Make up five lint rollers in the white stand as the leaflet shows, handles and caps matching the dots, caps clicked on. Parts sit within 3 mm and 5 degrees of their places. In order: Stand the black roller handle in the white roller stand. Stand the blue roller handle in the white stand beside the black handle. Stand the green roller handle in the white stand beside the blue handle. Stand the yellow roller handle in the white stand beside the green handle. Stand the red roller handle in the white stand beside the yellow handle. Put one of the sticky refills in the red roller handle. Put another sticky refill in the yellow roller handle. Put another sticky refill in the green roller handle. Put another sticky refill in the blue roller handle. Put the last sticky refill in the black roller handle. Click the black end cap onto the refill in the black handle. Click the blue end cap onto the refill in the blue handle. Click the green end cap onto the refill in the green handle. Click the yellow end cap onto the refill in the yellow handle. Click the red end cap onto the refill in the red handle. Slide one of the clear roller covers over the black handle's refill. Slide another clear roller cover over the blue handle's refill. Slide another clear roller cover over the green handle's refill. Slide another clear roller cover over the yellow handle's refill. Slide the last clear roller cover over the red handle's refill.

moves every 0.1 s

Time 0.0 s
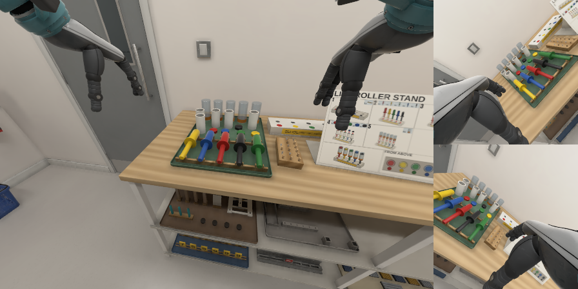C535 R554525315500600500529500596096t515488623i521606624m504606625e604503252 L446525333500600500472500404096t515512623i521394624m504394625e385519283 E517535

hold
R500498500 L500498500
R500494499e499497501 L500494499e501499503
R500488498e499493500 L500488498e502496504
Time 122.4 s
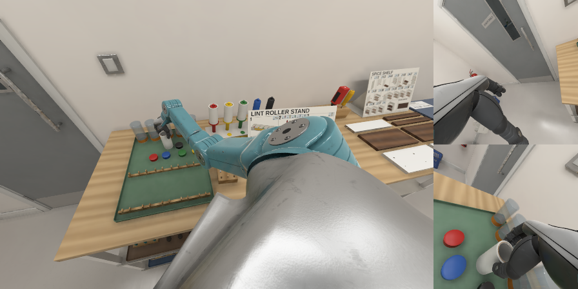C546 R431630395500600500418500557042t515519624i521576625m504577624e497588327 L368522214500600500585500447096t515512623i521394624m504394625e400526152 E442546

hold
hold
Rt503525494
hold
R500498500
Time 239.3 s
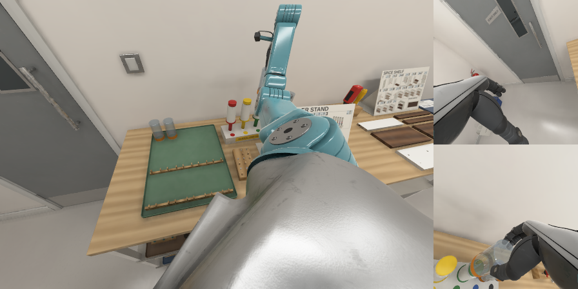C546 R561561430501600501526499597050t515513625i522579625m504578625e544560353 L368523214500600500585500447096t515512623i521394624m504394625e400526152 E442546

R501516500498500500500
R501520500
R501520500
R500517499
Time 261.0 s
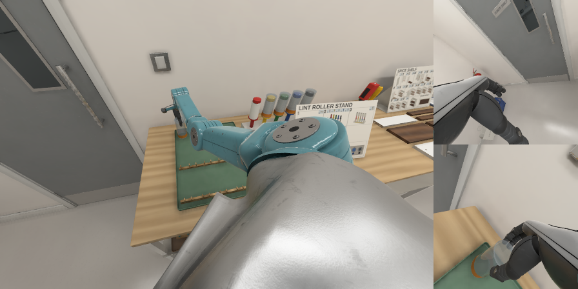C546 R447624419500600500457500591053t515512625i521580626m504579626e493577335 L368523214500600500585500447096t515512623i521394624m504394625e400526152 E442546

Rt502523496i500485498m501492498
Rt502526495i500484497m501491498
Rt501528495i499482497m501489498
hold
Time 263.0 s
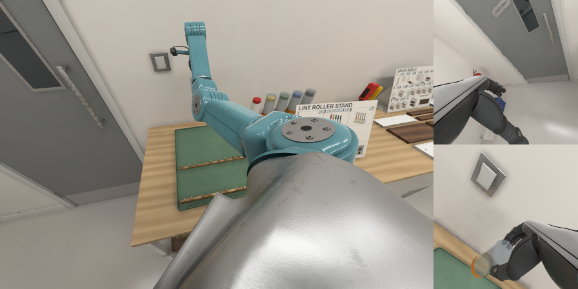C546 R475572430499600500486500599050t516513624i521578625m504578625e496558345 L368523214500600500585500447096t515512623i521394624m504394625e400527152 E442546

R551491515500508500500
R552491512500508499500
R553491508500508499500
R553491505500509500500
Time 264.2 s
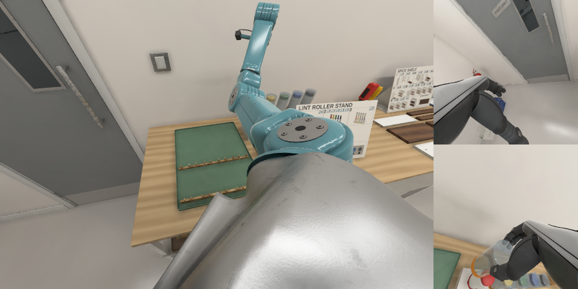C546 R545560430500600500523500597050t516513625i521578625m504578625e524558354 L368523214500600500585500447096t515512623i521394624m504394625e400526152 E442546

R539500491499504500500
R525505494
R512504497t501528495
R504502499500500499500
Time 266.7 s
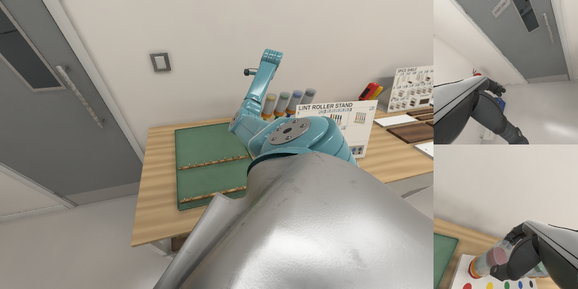C546 R555591428499600499525501597050t516513625i521578625m504578625e526577347 L368523214500600500585500447096t515512623i521394624m504394625e400526152 E442546

R500515500
R500507500t500528495
hold
R500500500
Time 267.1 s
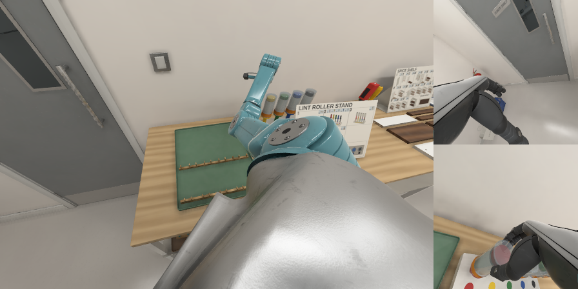C546 R555595428499600499525501597050t515513625i521578625m504578625e525579346 L368523214500600500585500447096t515512623i521394624m504394625e400526152 E442546

hold
Rt501521496i499487498m500492498
Rt500507500i500495500m500497500
Rt500499500i500501500m500501500
Rt500499500i500501500
Rt500499500i500502500m500502500
Rt500498500i500502500m500503500
Rt500495500i500506500m500507500
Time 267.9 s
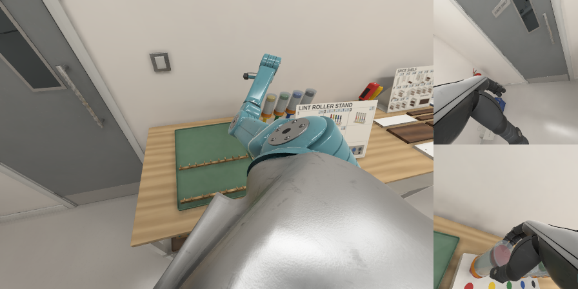C546 R555595428499600499525501597056t514510625i522581626m504581626e525579346 L368523214500600500585500447096t515512623i521394624m504394625e400526152 E442546

Rt501495500i500507500m500507500
Rt501497500
hold
hold
hold
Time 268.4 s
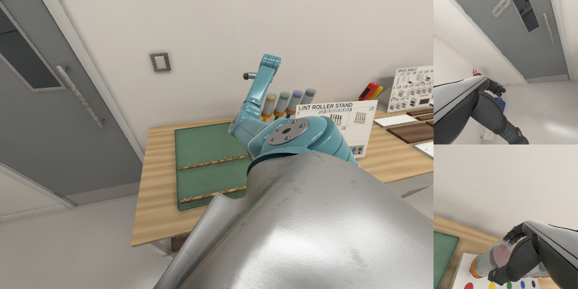C546 R555595428499600499525501597066t515506625i522588626m504587626e525579346 L368523214500600500585500447096t515512623i521394624m504394625e400526152 E442546

R500490500
R500478499m500501500
R500466498
R499461497t500497500i499503500m500503500
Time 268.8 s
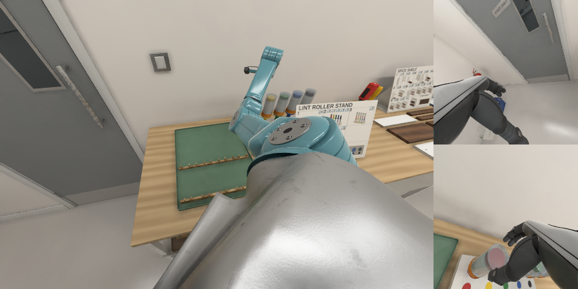C546 R555587428499600499525501597067t515506625i522588626m504588626e526575348 L368523214500600500585500447096t515512623i521394624m504394625e400526152 E442546

R499465495
R498472492t500497500i500503500m500503500
R498479491t500497500i500503500m500503500
R498484490t500497500i500503500m501504500
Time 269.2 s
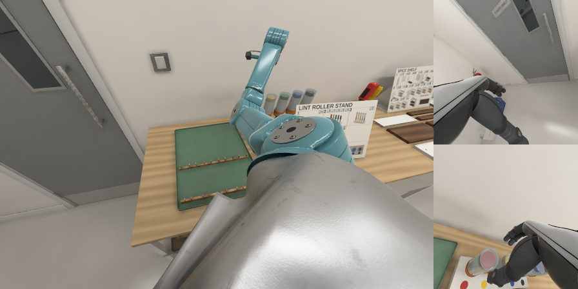C546 R554576425499600499525501597073t515503625i521591626m504591626e526570351 L368523214500600500585500447096t515512623i521394624m504394625e400526152 E442546

R498487490t500496500i500504500m501504500
R498488491m500503500
R498489491t500497500i500503500m500503500
R498491492
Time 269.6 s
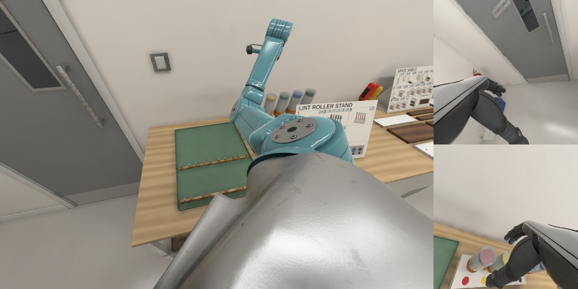C546 R553569421499600500525501597082t515498625i521595626m504595626e525569351 L368523214500600500585500447096t515512623i521394624m504394625e400526152 E442546

R499495495
hold
R500500500
hold
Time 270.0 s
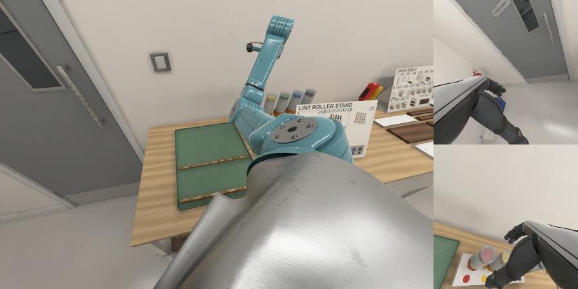C546 R553568419499600499525501597084t515497625i521596626m504597626e525569351 L368523214500600500585500447096t515512623i521394624m504394625e400526152 E442546

hold
hold
hold
hold
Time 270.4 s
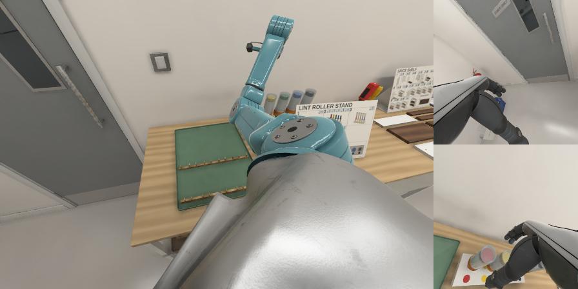C546 R553568419499600499525501597084t515497625i521596626m504597626e525569351 L368523214500600500585500447096t515512623i521394624m504394625e400526152 E442546

hold
hold
hold
hold
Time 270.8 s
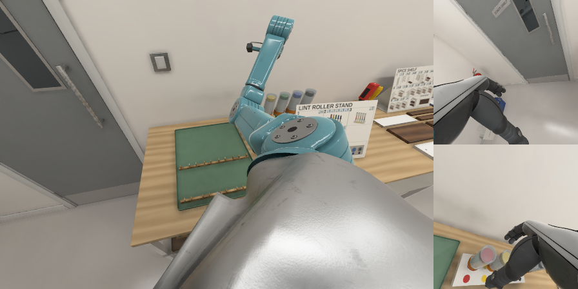C546 R553568419499600499525501597084t515497625i521596626m504597626e525569351 L368523214500600500585500447096t515512623i521394624m504394625e400526152 E442546

done
